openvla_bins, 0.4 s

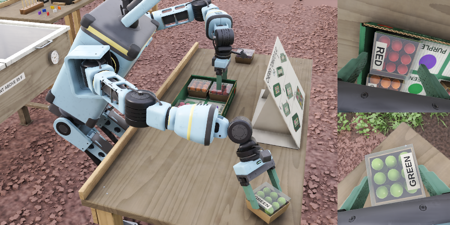R 280 241 1050, 37 93 6, -79 35 -49, 88. L 236 -136 1624, 3 85 53, -35 51 -79, 95. Base. Camera 1636, -4 -85 -53

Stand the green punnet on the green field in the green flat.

109 64 159 128 120 123 198 183 90 145 117 144 100 235 128 128 128
